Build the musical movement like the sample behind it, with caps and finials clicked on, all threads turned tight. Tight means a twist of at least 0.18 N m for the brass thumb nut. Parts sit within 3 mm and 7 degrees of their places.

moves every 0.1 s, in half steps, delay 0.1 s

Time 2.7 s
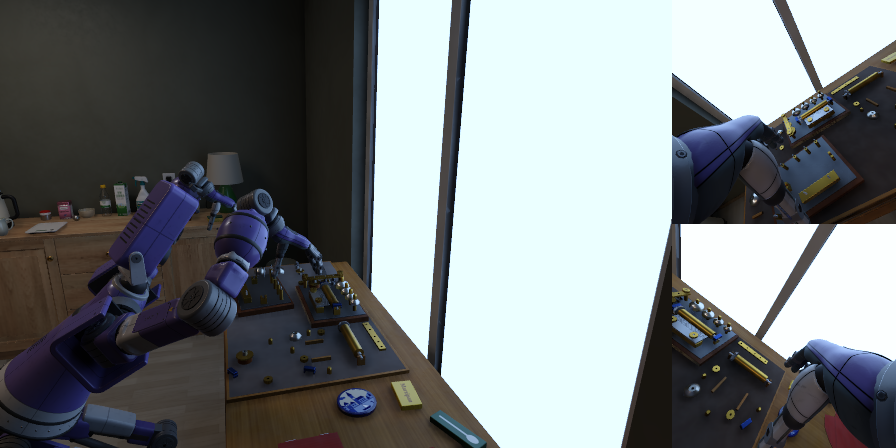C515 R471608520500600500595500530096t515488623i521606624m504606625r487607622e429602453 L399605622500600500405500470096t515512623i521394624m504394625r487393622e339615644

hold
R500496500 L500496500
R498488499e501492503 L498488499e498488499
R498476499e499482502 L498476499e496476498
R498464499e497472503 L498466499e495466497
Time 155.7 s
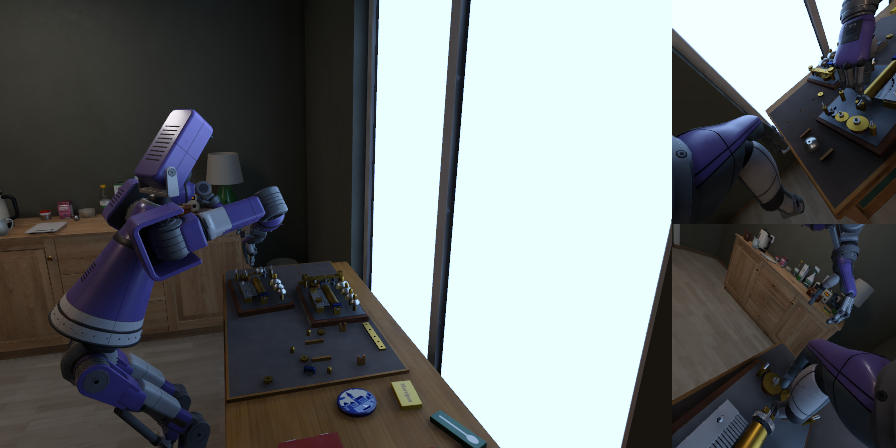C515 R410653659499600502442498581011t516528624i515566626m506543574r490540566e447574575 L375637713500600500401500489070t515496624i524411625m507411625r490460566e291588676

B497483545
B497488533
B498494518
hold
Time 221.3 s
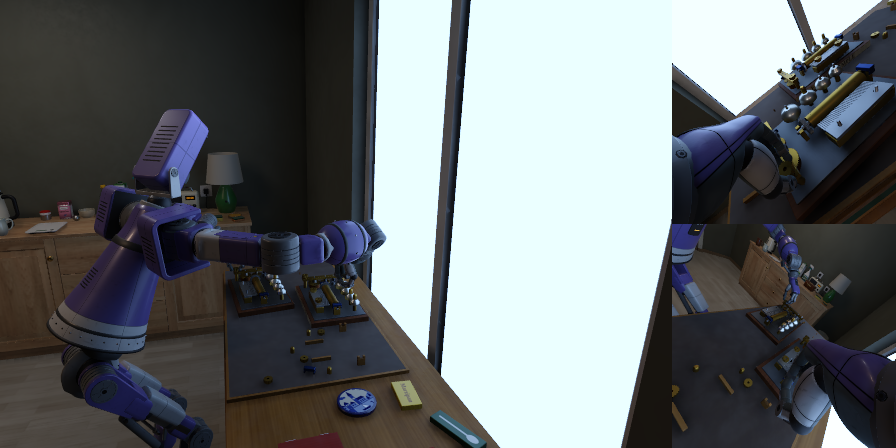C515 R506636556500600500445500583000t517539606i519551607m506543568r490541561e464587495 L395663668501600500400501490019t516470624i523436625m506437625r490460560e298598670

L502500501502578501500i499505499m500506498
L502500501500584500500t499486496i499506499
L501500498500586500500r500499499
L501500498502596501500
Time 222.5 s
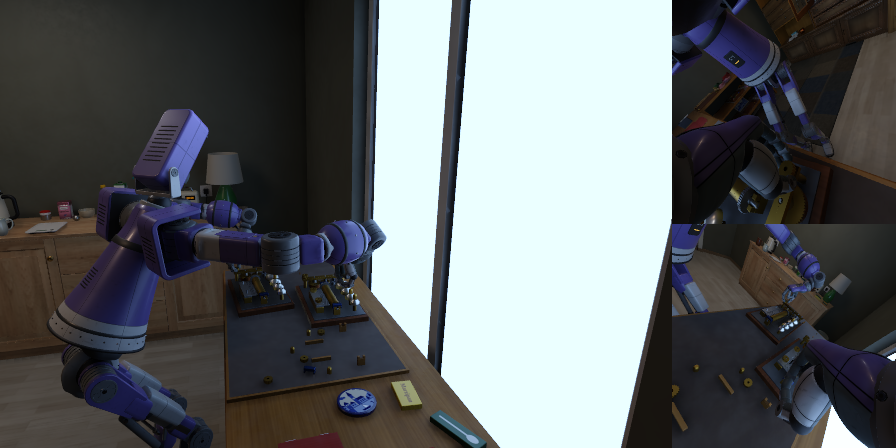C515 R506637556500600500445500583000t517539606i519551607m506543568r490541561e464587495 L396664668503600500548499588018t516470624i524437625m506438625r489457556e340601674

L500500500504604502500e546462490
L498500499503566503500
L498500499503524503500
hold
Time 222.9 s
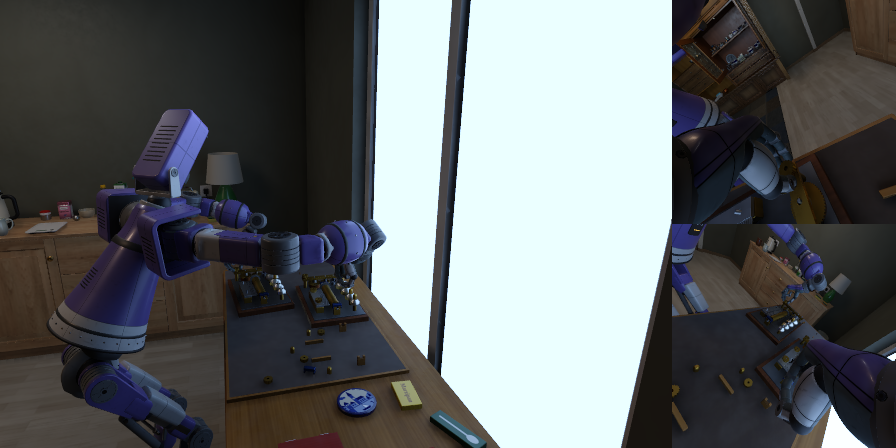C515 R506636555500600500445500583000t517539606i519551607m506543568r490541561e464586495 L396664668502600500593498537018t516470624i524436625m506437625r489457556e350595672

hold
L500500500500498500500t498490497i499505498m500504498
Rt501502499 Lt499497499i500502499m500501499
L499500502501496498500t500501500i500499500m500499500
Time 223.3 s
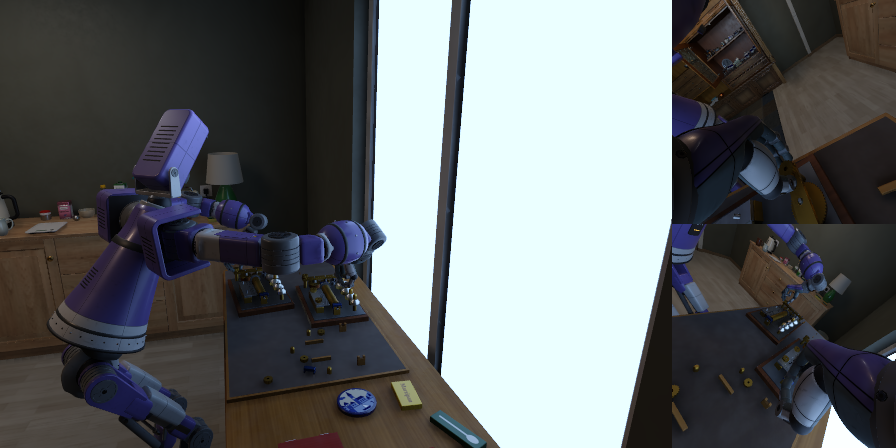C515 R506636556500600500445500583000t517539606i519551607m506543568r490541561e464586495 L396664668501600500593499535018t516470624i524437625m506437625r489457556e351596672

Ri500497499 L500500500503494499500t500501500i500498500m500499500
L500500500500488500500t500502500i500498500m500498500
L500500500500476500500t500502500i500497500m500498500
Ri500498499 L498500499498442499500t500504500i500496500m500496500e480502506
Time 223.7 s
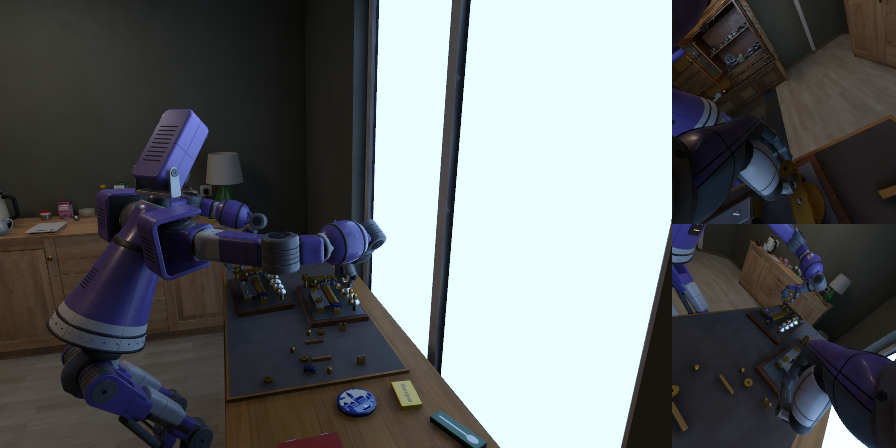C515 R506636556500600500445500583000t518539606i519551607m506543568r490541561e464586495 L396664668502600501591498541022t516472624i524434625m506435625r489457556e350596672

L497500501498410499500t500502500m500496500r500500501
L499500502498394499500t500502500r500501505
L500500500498392499500r501503506e434506514
L500500500496390498500r501503507
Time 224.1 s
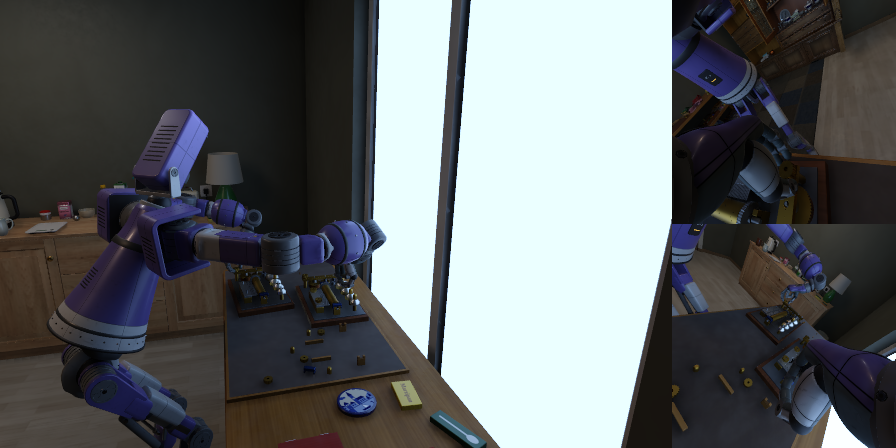C515 R506636556500600500445500583000t518539606i519551608m506543568r490541561e464586495 L396664668502600501553498585029t515475624i524431625m506431625r489458557e343598674

L499500502496390498500r500501505e404496508
L497500501498392499500r500500504
L500498500498390499500
Rt500501499i500499499 L500498500499390497500e403488491
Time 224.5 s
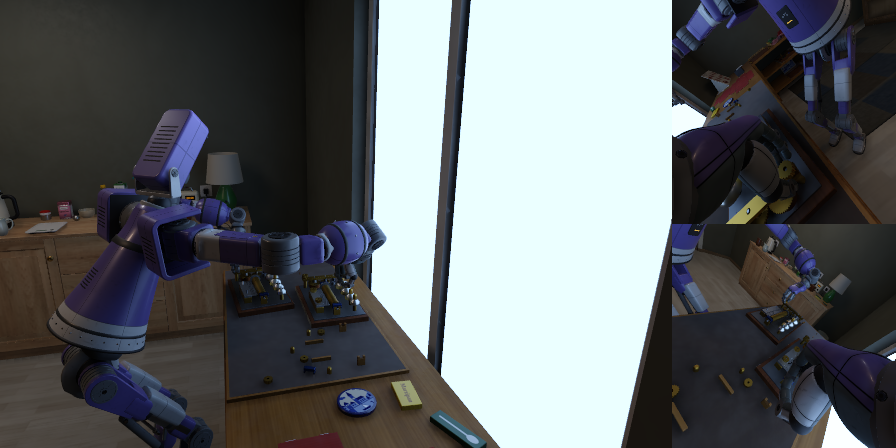C515 R506637556500600500445500583000t518539606i519551608m506543568r490541561e464587495 L395664668501600501473499596029t515475624i524431625m506431625r490460565e324597675

L498500499499394497500
L499500497499408497500
L501500498499422497500
L501500498499428497500
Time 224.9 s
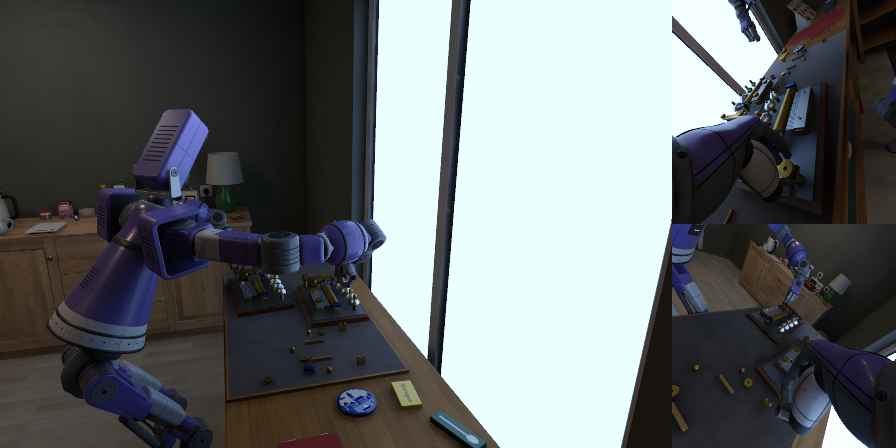C515 R506636556500600500445500583000t517539605i519551607m506543568r490541561e464586495 L395664668500600501413500550029t515475624i524430625m506431625r490460566e306595673

L499500497499430497500
Rt500502500 L501498498498432499500
L501498498498430499500i499501500m500501500e485522493
L501500498498422499500t500496500i499505500m500504500e494544493
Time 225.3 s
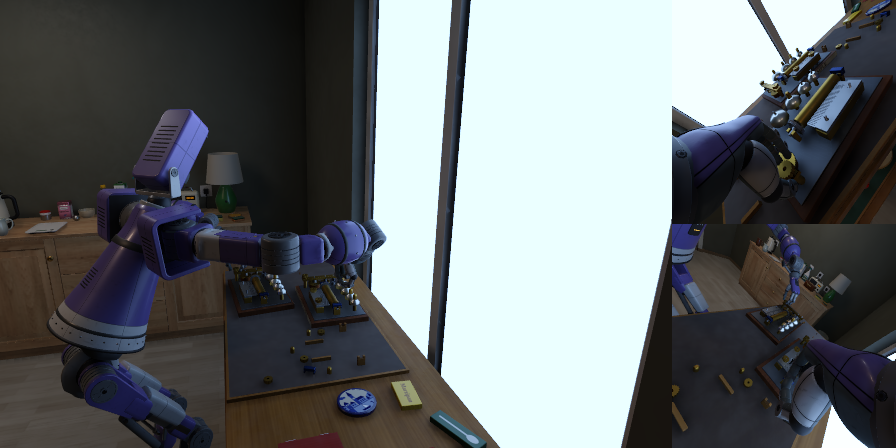C515 R506636556500600500445500583000t517539605i519551607m506543568r490541561e464586495 L395664668501600501400501500029t515475624i524430625m506431625r490460566e300594671

L501502503498412499500e511554496
L503498503499422497500i500505500m500505500
L503498503502458496500t500497500i500505500m500505500
L501500503503490499500t500501500i500502500m500502500
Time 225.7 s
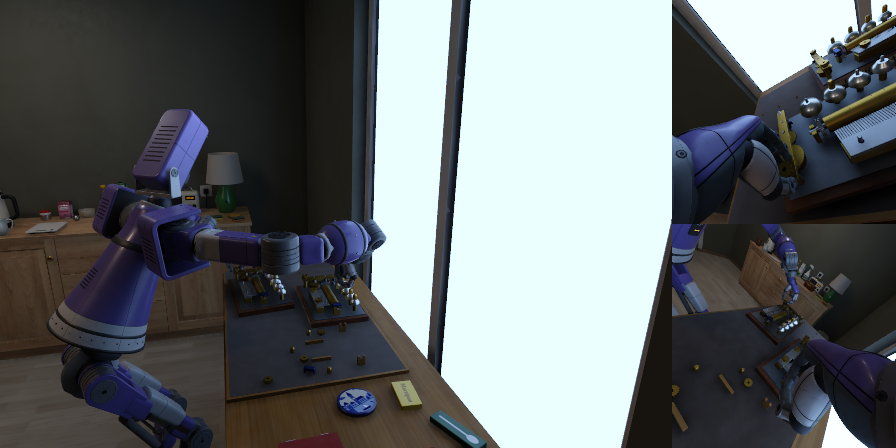C515 R506636556500600500445500583000t517539606i519551607m506543568r490541561e464587495 L395664668501600500417501445022t515472624i523435625m506435625r490460566e301603670

L500500500502504501500t500495499m500501499
L500500500499508502500t501489497i500503498m500502498r500500497
L500500500500514500500t501485496i499505498m500504498
L500500500500532500500m500505498r500500497
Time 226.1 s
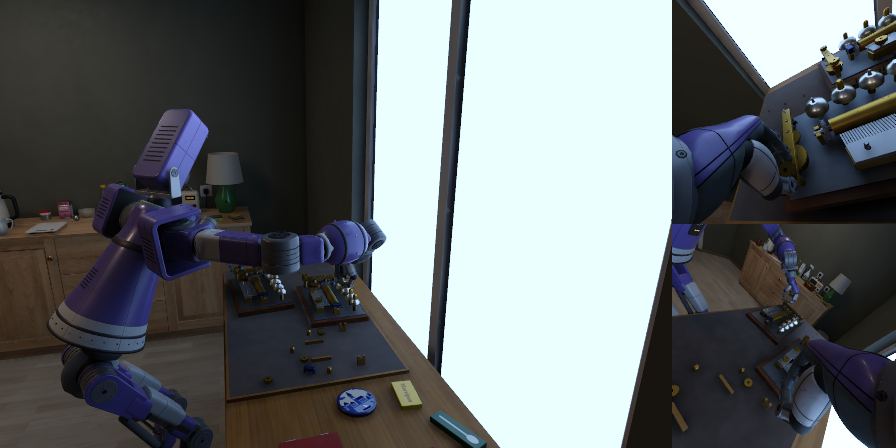C515 R506636556500600500445500583000t517539606i519551607m506543568r490541561e464587495 L395663668502600501418502443020t516471624i524437625m506436625r490460565e301603671

L500500500499558502500i499506498m500505498r500500497
L499502502502574501500m500506498
Ri501498499 L499500502502578501500t499488497r500500497
L499500502500578500500i499505499r500499497
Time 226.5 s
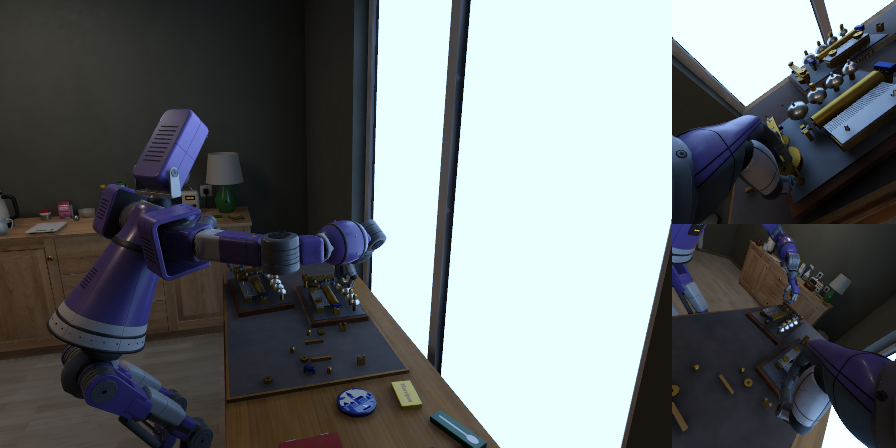C515 R506636556500600500445500583000t517539606i519551607m506543568r490541561e464587495 L395664668501600501403501478018t517470624i523438625m506436624r490460561e298600670

L501500503500574500500
Ri500498499 L501500503500578500500
L502500501500584500500i499506498r500499498
L502500501500592500500e560512514
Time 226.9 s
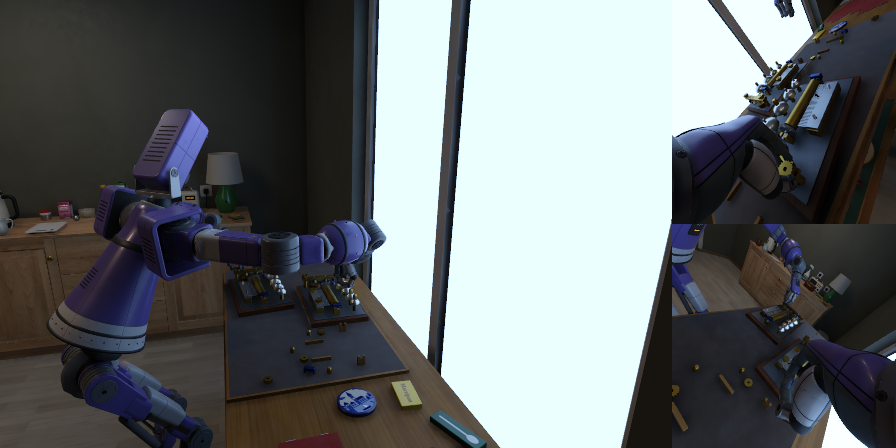C515 R506636555500600500445500583000t517539606i520551607m506543568r490541561e464587495 L395664668501600501406501535018t517470624i524437625m506436625r490459558e301600671

L502502501502602501500
L502500501502608501500t498488496r500499499
L503500499502614501500e606512509
L503500499502612501500
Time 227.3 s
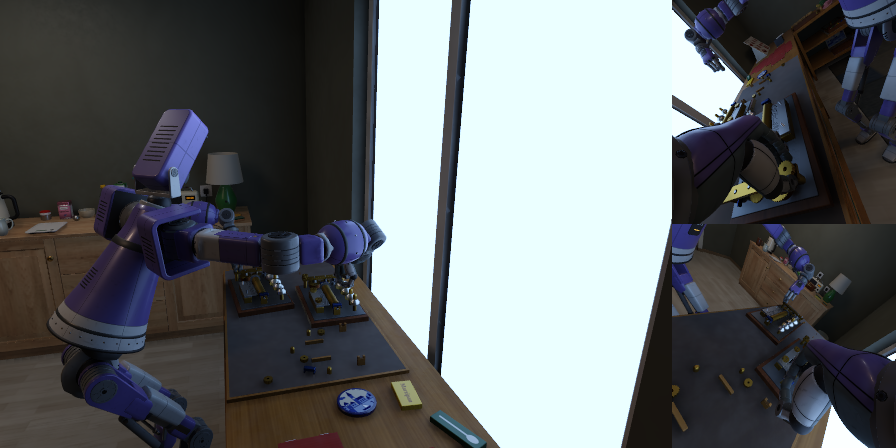C515 R506636556500600500445500583000t517539606i520551607m506543568r490541561e464586495 L395664668502600501455500589018t517470624i524437625m506436625r490458556e317603674

L503500499501610503500e600490498
L503500499503610503500
L503500499504610502500e582488489
L501500498504610502500e571478489
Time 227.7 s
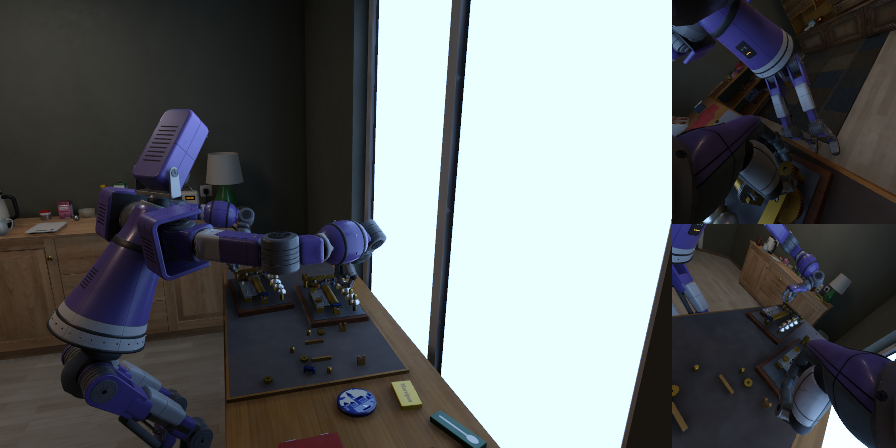C515 R506636556500600500445500583000t517539606i520551607m506543568r490541561e464587495 L395664668502600500535499594018t517470624i524437625m506437625r490457556e338602674

L502500496503610503500e560464490
L501500498503594503500t497488497e545460492
L501500498501552503500
hold
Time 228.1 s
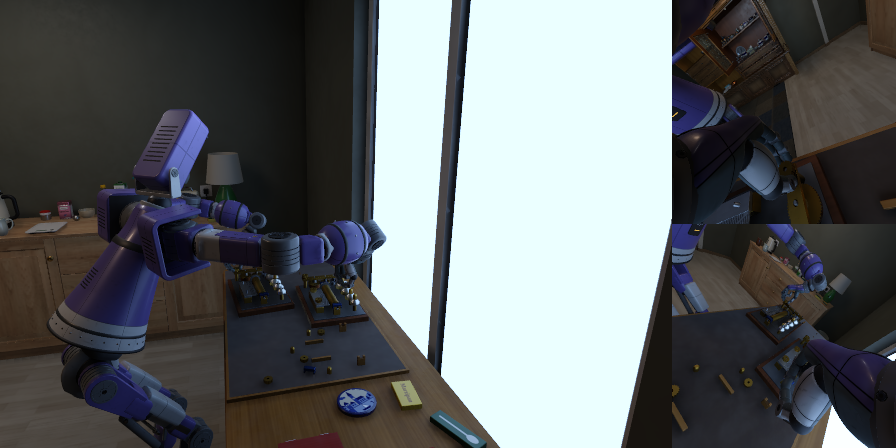C515 R506637556500600500445500583000t517539606i520551607m506543568r490541561e464587495 L395664668502600500591498542018t517470624i524437625m506437625r490457556e350596672

hold
hold
Lt498492498i500503499m500503499
L501500498500498500500t500499500i500501500m500501500
L501500498500496500500t500501500i500499500m500499500
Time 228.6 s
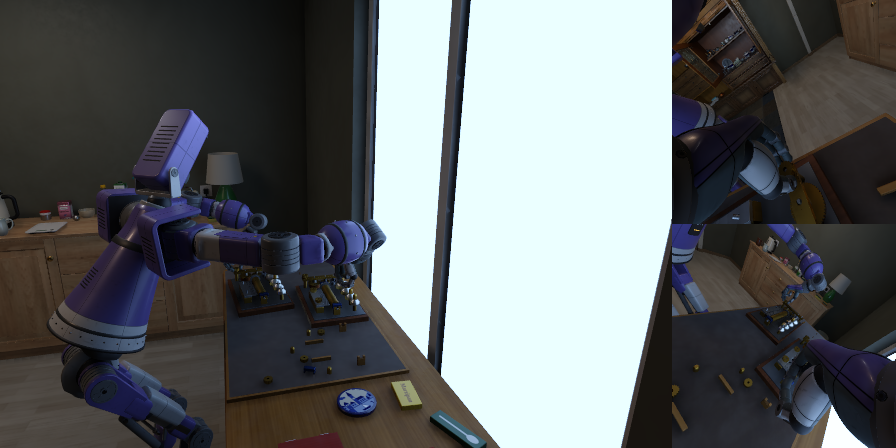C515 R506636556500600500445500583000t517539606i520551607m506543568r490541561e464586495 L395664668502600500594499535018t516470624i524437625m506436625r490457556e351595672

L499500497500494500500t500502500i500498500m500499500
L501500498500488500500t500502500i500498500m500498500
L500500500500476500500t500502500i500497500m500497500
L500500500500442500500t500502500
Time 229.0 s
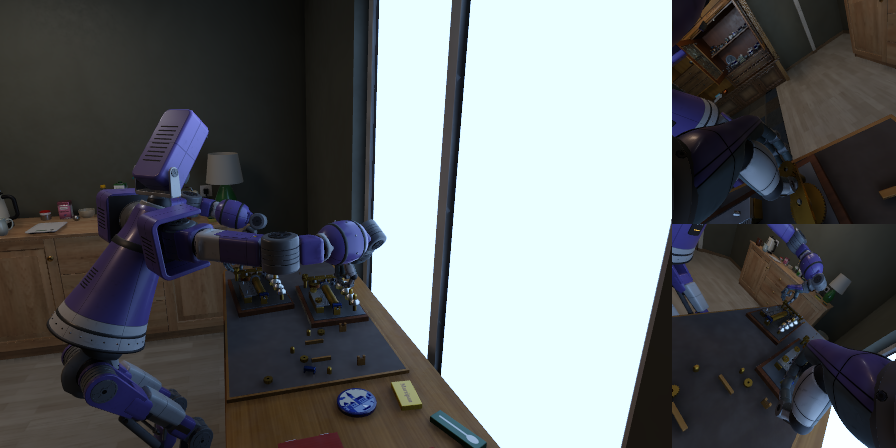C515 R506636556500600500445500583000t517539606i520551607m506543568r490541561e464587495 L396664668502600500591498541023t516473624i524435625m506435625r490457556e350596672

L498500499500408500500m500498500r500501502e465506510
L497502501498396499500t499502500i500499500m500498500r500501505
L499500502498392499500i500499500r500503506
L500500500496392498500i500498500r500502506e417504512
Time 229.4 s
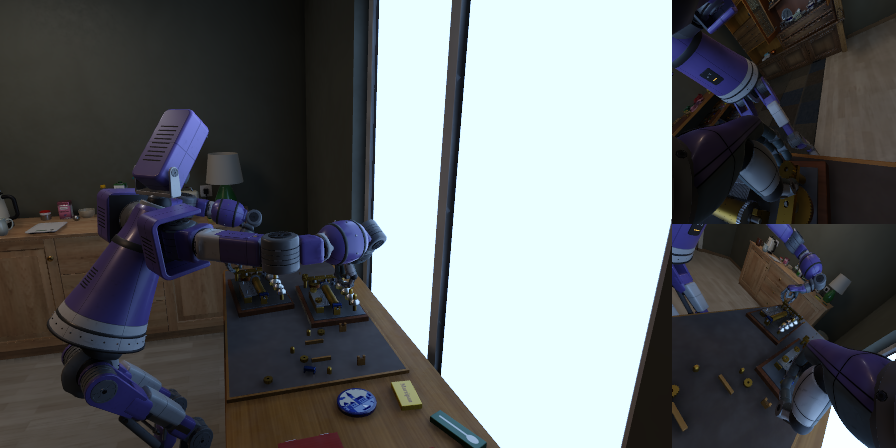C515 R506636556500600500445500583000t517539606i520551607m506543568r490541561e464586495 L395664668501600501552498585027t516475624i524433625m506432625r490458558e343597674

L500500500497390497500r500501505
L500500500499392497500r500500504
L499498502498390499500e396488496
L498498499496390498500
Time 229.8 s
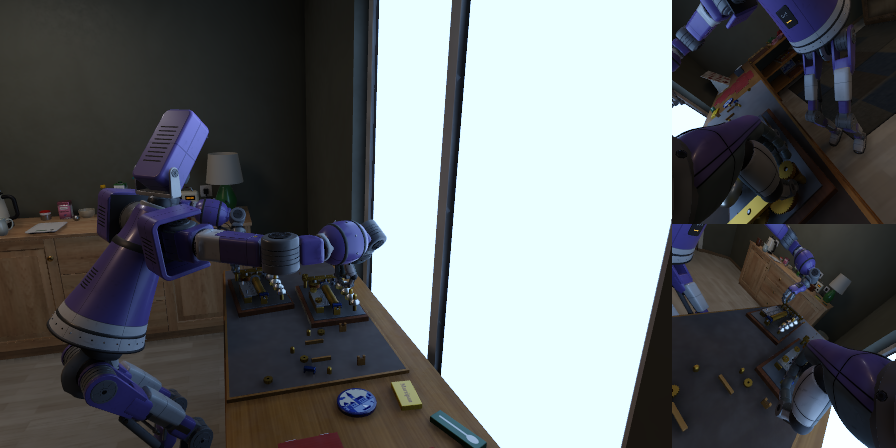C515 R506636556500600500445500583000t517539606i520551607m506543568r490541561e464587495 L396664668501600501474499596030t516475624i524431625m506431625r490460565e324598675

L498500499499392497500
L498502499499406497500
L501500498499422497500e452480489
L501500498498428499500
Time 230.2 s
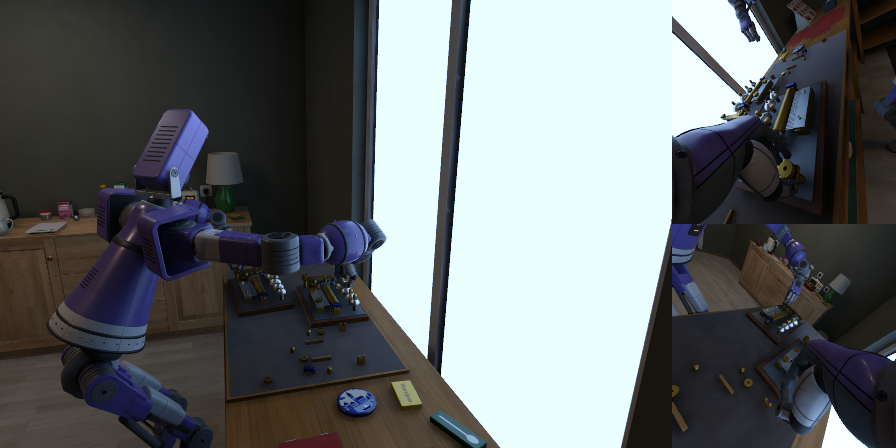C515 R506636556500600500445500583000t517539606i520551607m506543568r490541561e464587495 L395664668501600501413500550030t516476624i524431625m506431625r490460566e305595673

L501498498498430499500
L499500497498432499500e476514491
L501500498499432497500t499499500e484532491
L500500500498424499500t499495500i500505500m500504500e494542493
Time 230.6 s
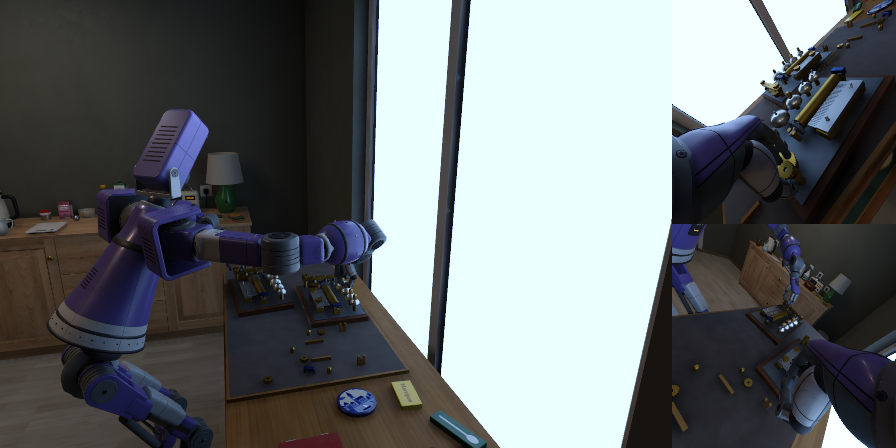C515 R506636556500600500445500583000t517539606i520551607m506543568r490541561e464587495 L395664668501600500400501499030t516476624i524431625m506431625r490460566e299594671

L501500503498412499500i500509500e511550496
L501498503501422498500t500495500i500503500m500504500
L502498501501460498500t500496500i500504500m500504500
Lt501500500i499499500m500505500
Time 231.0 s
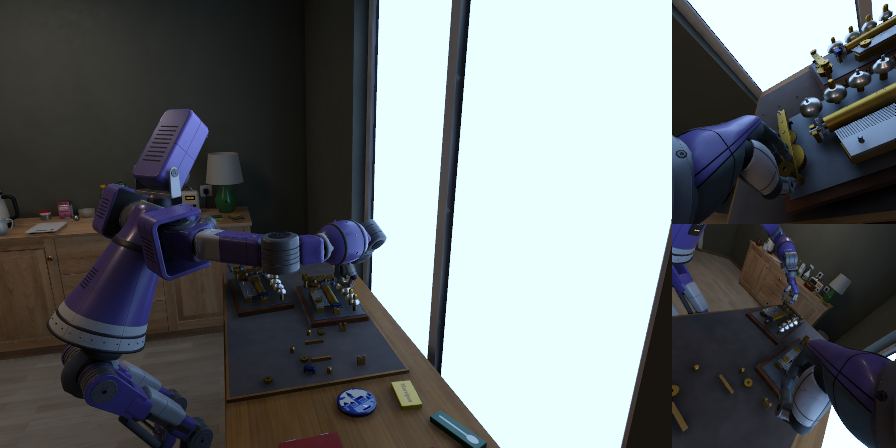C515 R506636556500600500445500583000t517539606i520551607m506543568r490541561e464586495 L395664668501600500417501444021t515472625i524436625m506434625r490460566e301603670

L500500500500504500500t501497499i499501500m500501500
L500500500502510501500t501491497i499503499m500502498r500499498
L500500500502514501500t501486496i499506499m500504498r500500497
L500500500500530500500t501488497m500504498
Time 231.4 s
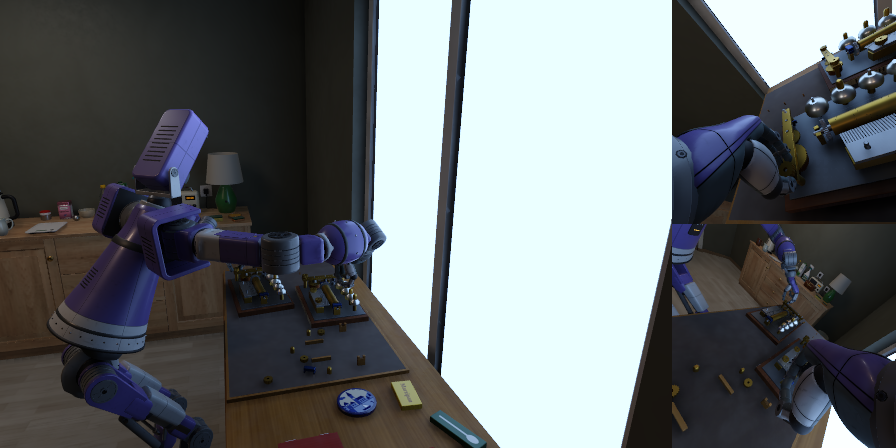C515 R506636556500600500445500583000t517539606i520551607m506543568r490541561e464586495 L395664668502600501418502443020t515471624i523436625m506436625r490460566e301603670

L500500500499558502500r500500497
L500502500502576501500m500505498r500500497
L500500500500580500500t500488497i499506498
L499500502500578500500t501486496i499506498r500500497
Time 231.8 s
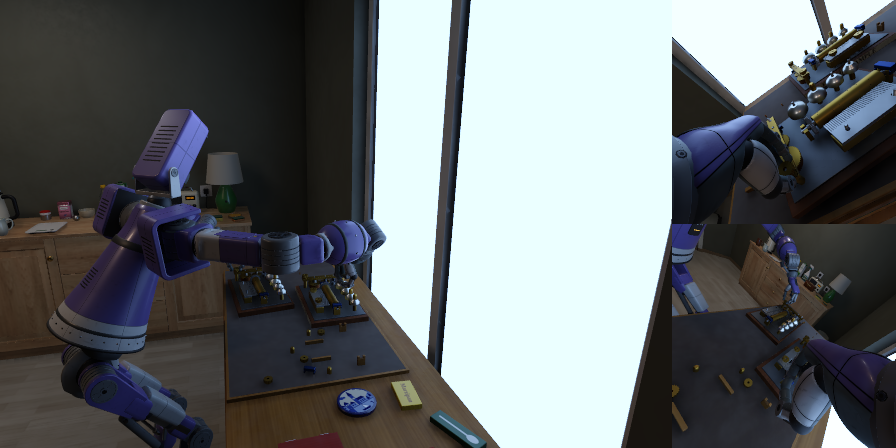C515 R506636556500600500445500583000t517539606i520551607m506543568r490541561e464586495 L395664668501600501402501478018t515470624i523437625m506436625r490460562e298600670

L502500501502576501500
L502500501502580501500t500487496r500499497
L502500501502586501500
L502500501500592500500e560512514
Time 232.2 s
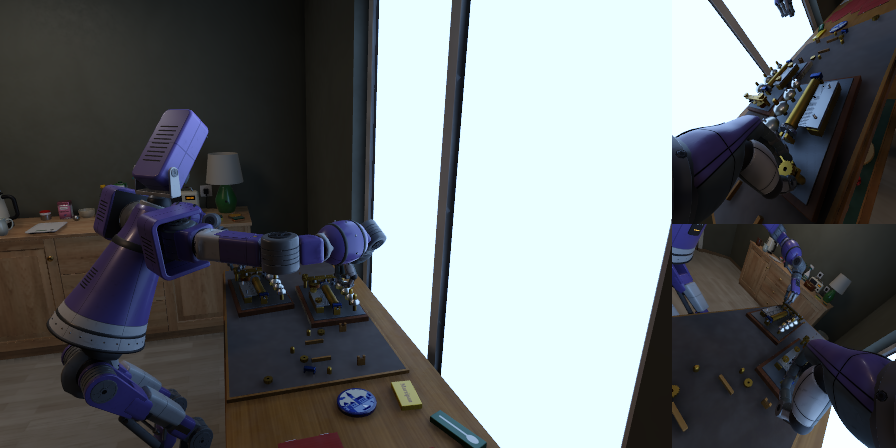C515 R506636556500600500445500583000t517539606i520551607m506543568r490541561e464586495 L395664668501600501406500535018t516470624i523437625m506436625r490459558e302600671

L501500498500602500500r500499499
L501500498502608501500
L501500498502612501500e601510509
L501500498504614502500t499487496i499507498r500499499
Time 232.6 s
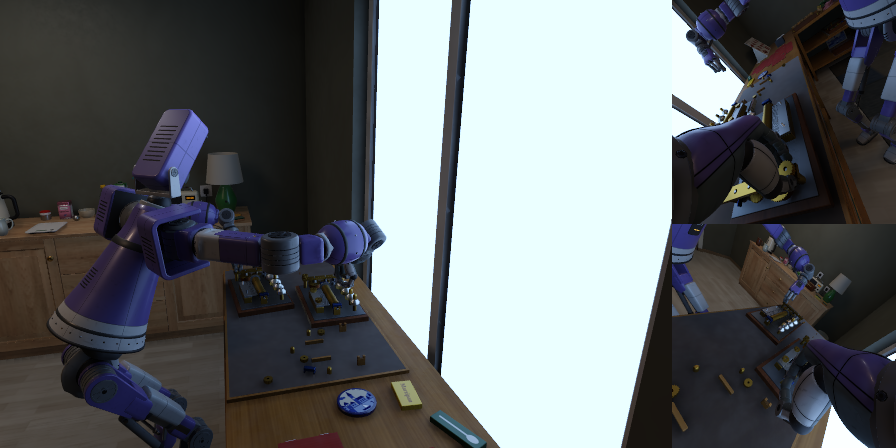C515 R506636556500600500445500583000t517539606i520551607m506543568r490541561e464586495 L395664668502600500454501589018t516470624i523437625m506436625r490458557e317603674

L501500498504610502500e600492498
L501500498503612503500
L501500498505610504500e586490489
L501500498505614503500e573478490
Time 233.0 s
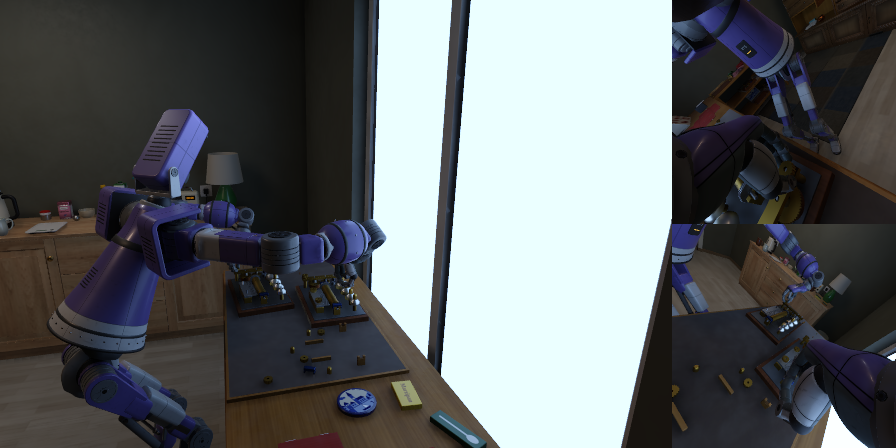C515 R506636556500600500445500583000t517539606i520551607m506543568r490541561e464586495 L395664668503600500534499594018t516470624i523437625m506437625r490457556e337603674

Ri500499499 L501500498504612502500e561464491
L501500498503592503500e544462491
L501500498503552503500
hold
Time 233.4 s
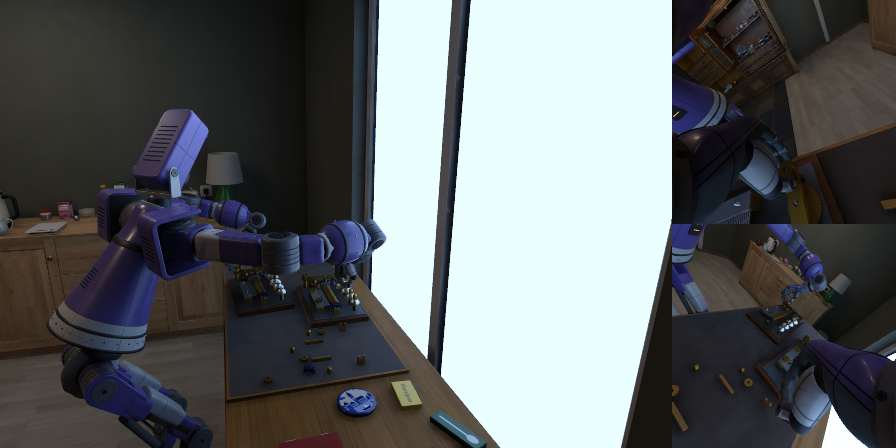C515 R506636556500600500445500583000t517539606i519551607m506543568r490541561e464586495 L396664668502600500590498543018t516470624i523437625m506437624r490457556e350596672

L498500499502504501500
Lt498487497
hold
Lt499492498i500504499m500503499
